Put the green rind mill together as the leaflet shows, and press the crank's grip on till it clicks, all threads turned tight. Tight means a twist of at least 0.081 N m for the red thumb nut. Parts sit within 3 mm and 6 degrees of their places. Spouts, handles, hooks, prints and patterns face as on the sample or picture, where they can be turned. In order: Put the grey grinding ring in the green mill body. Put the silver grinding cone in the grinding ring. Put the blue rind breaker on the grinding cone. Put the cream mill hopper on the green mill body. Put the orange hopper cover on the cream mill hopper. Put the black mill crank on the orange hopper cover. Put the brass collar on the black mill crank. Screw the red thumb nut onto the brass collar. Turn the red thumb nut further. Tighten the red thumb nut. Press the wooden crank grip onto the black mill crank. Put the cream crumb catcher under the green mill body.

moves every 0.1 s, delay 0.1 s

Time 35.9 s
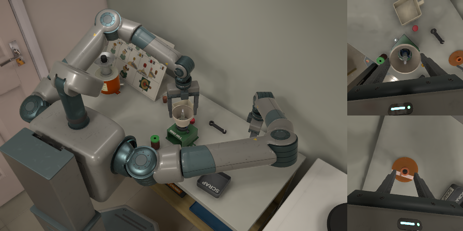C546 R591790485500600500458500409059e582696403 L510760501501600500599500514099e435665533

hold
L499504499
L499510499
L499516499
L499519500
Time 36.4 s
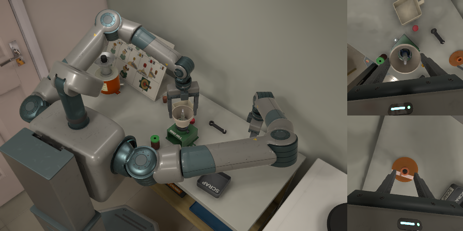C546 R591790484500600500458500409059e582696403 L510762500500600500599500514099e436666533

L499517500
L499513499
L499507499
L499503499500500500512
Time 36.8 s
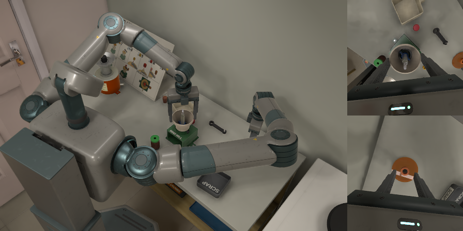C546 R591790485500600500458500409059e582696403 L510768500500600500599500514099e437669534

L498500500
L498499500
hold
hold
hold
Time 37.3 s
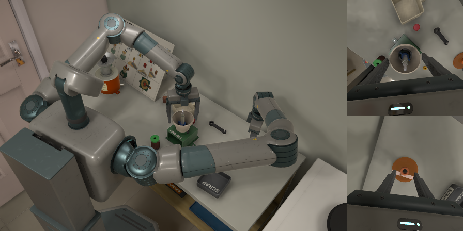C546 R591790484500600500458500409059e582696403 L510768500500600500599500514111e437670534

R499505500
R500511500
R500517500
R500518500
R499515500
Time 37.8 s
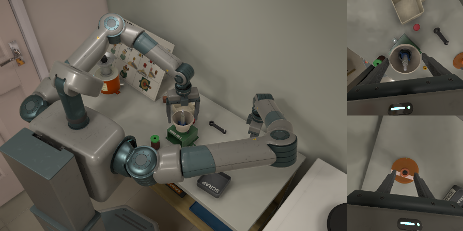C546 R591794485499600500458500409059e582699405 L510768500500600500599500514111e437670534

R499510499
hold
hold
hold
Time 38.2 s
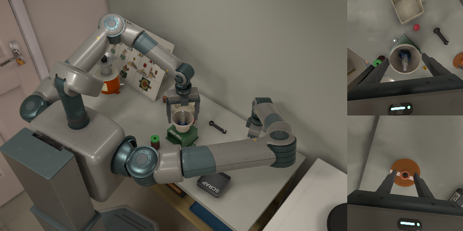C546 R591798485500600500458500409059e582700405 L510768500500600500599500514111e437670534

R498499500500500499470
hold
hold
hold
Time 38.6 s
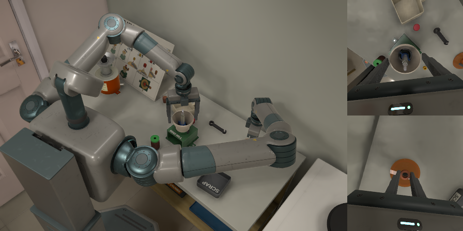C546 R591798485500600500458500409032e582700405 L510768500500600500599500514111e437670534

hold
R499499499500500500497
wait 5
R500499499
hold
hold
hold
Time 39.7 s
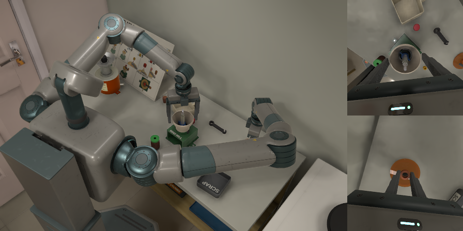C546 R591798484500600500458500409032e582700405 L510768500500600500599500514111e437670534

R496489500 L499488500e499493497
R492479501 L499475500
R480465503 L498457500
R467457505 L495446499
R455454508e496477505 L485445502
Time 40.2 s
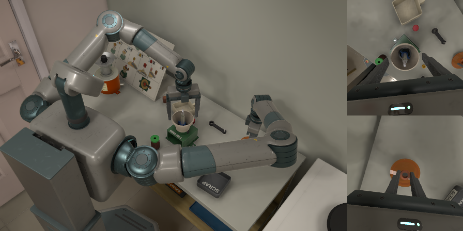C546 R589792485500600500458500409032e582697404 L510761500500600500599500514111e436665533

R448454509e495475509 L473453506
R445455510e494475513 L455468511
R444455510e493475515 L440480515
R444455510e492475517 L431487517
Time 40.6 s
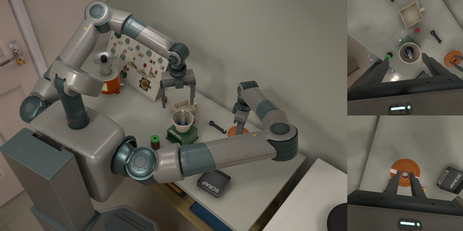C546 R569774489501600500458501409032e580686407 L499743503501600500599499514111e420654537

R444455510e490473520 L427489518
R444455510e489472522 L426490518e434490519
R444456510e487471524 L427491518e432493516
R444457509e484469526 L430492517
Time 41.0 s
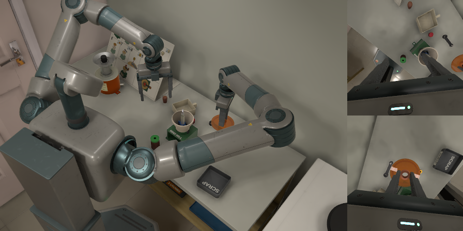C546 R550759492501600500458501409032e576676414 L474739510501600500599499514111e395649544

R443459510 L434493516
R440464511 L447494512
R437472511 L462495509
R439485511e477478538 L479497504
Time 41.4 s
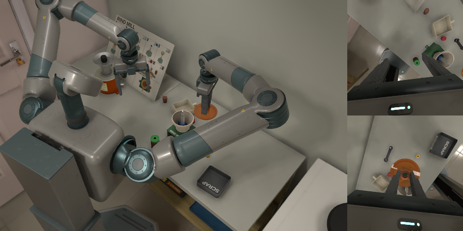C546 R529745496501600500458501409032e569665424 L453737515501600500599499514111e374650547

R446496510e478483536 L491499502501500502500
R461507506
R476512503
R489511501
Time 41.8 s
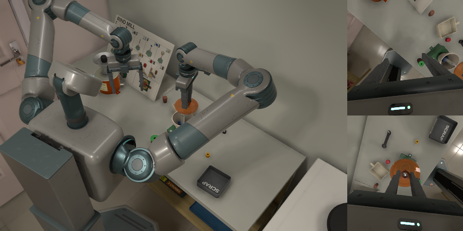C546 R511744500501600500458500409032e562661435 L449737516500600500599500514111e373650547

hold
hold
hold
hold
L499499499
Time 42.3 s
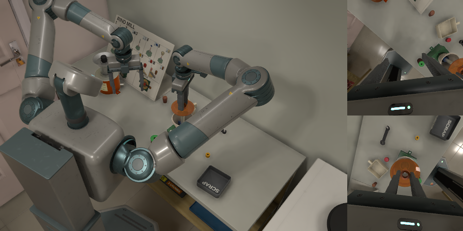C546 R510746500500600500458500409032e562661436 L449737516499600500599500514111e373650547

hold
hold
L500499498
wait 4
R499504499
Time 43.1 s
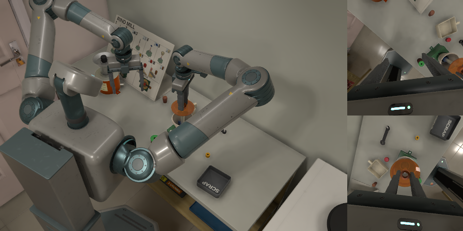C546 R510746500500600500458500409032e562661436 L449737516499600500599500514111e373650547

R499509499
R499516499
R499520500
R500523500
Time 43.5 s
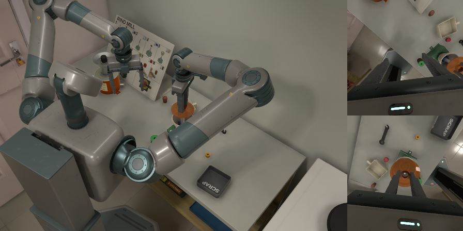C546 R510750500500600500458500409032e563663437 L449737516500600500599500514111e373650547

R499524499
R499519499e502509506
R499512499e501505504
hold
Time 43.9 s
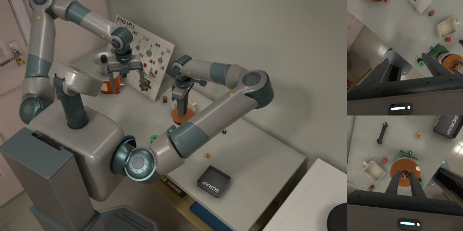C546 R510758500500600500458500409032e564667439 L449737516499600500599500514111e373650547

R499501499
hold
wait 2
R499503499
R499508499
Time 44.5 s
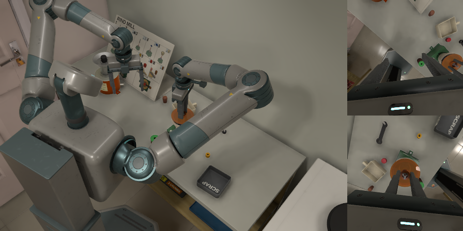C546 R510759500500600500458500409032e564668440 L449737516499600500599500514111e373650547

R499510499
R500509500
hold
R499502499500500500512
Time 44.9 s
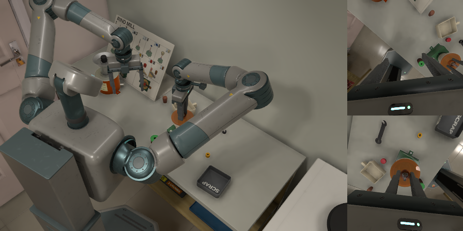C546 R510763500500600500458500409032e564669441 L449737516499600500599500514111e373650547

hold
hold
hold
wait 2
R500490499
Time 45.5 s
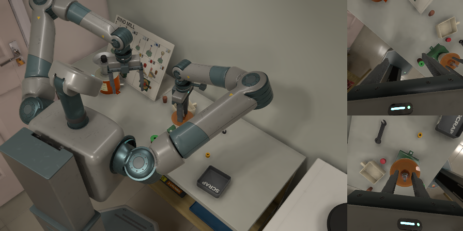C546 R510763500500600500458500409044e564670441 L449737516499600500599500514111e373650547

R500478499
R501462500500502500500e496482490
R502453501500504500500e494477488
R508456505500506500500
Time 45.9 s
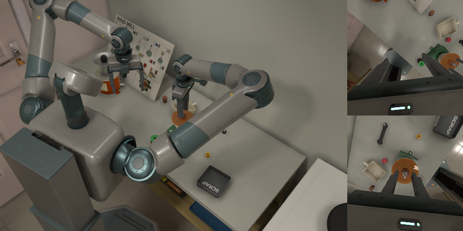C546 R510755501500600500457500410044e564667439 L449737516499600500599500514111e373650547

R517468510500506500509
R530486518500506500500
R540502524500507500500 L500500500
R546519527500508500500e507519506
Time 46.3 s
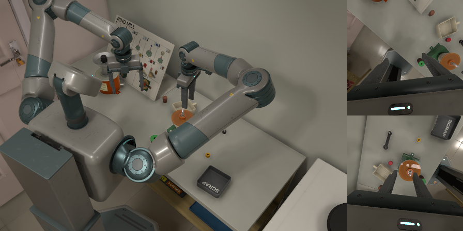C546 R517745505500600500450500413053e563662435 L449737516500600501599500514111e373650547

R546532527501508499500
R541545525501508499500
R535553522501508499500
R531559519500508499500
